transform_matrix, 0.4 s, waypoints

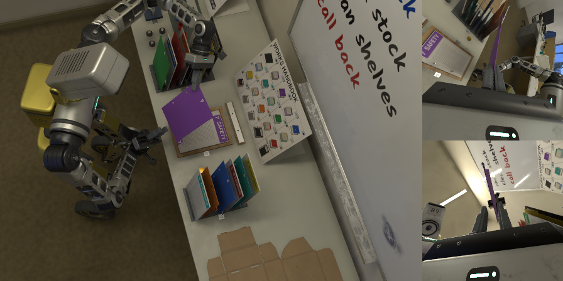R 317 28 142, 59 29 76, 59 48 -64, 22. L 425 143 331, -1 -79 -61, -60 -48 64, 1. Base. Camera 501 -643 1916, 1 35 -94, 99 15 6
right matrix: 0.549 0.595 0.588 0.317 -0.828 0.482 0.285 0.028 -0.114 -0.643 0.757 0.142; gripper: 0.022
left matrix: 0.800 -0.600 -0.010 0.425 -0.371 -0.481 -0.794 0.143 0.471 0.640 -0.607 0.331; gripper: 0.001
base: 0.000 0.000 0.000

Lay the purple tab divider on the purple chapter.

right matrix: 0.548 0.596 0.587 0.345 -0.829 0.482 0.285 0.042 -0.114 -0.643 0.758 0.178; gripper: 0.014
left matrix: 0.800 -0.600 -0.010 0.425 -0.370 -0.480 -0.795 0.143 0.472 0.640 -0.606 0.331; gripper: 0.000
